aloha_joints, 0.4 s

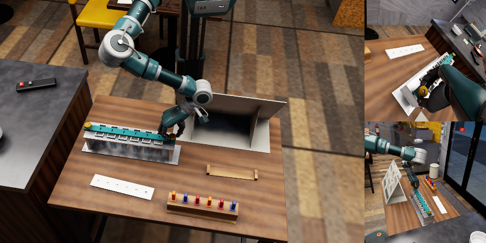R joints 74 36 -113 105 -123 100 -14, 436 -185 129, 0 0 -100, 4 -100 0, 24, tips 15 26 124, 24 65 125, 6 66 125, -10 40 66, -21 39 59. Torso joints 882. Base. Camera 1197 -329 1099, -64 15 -75, 19 98 4
[1.286, 0.628, -1.965, 1.828, -2.140, 1.739, -0.238, 0.25, 0.015, 0.026, 0.124, 0.024, 0.065, 0.125, 0.006, 0.066, 0.125, -0.010, 0.040, 0.066, -0.021, 0.039, 0.059, 0.882, 0.000, 0.000, 0.000]

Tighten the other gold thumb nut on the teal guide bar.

[1.229, 0.601, -1.797, 1.539, -1.690, 1.776, 0.274, 0.04, 0.019, 0.063, 0.109, 0.022, 0.049, 0.119, 0.005, 0.048, 0.118, -0.010, 0.040, 0.063, -0.020, 0.039, 0.056, 0.881, 0.000, 0.000, 0.000]
